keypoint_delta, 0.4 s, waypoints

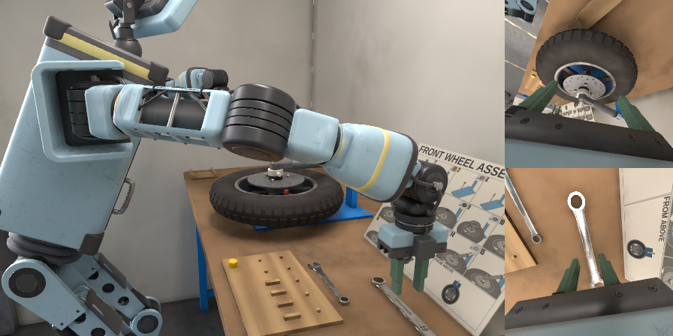R 286 389 614, 0 100 0, 98 0 20, 35. L -57 189 1241, 35 86 -36, 72 0 70, 110. Base. Camera 449, 0 25 97, 100 2 0

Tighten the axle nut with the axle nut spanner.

R499548502505500500496499498 L500500500 B500500500
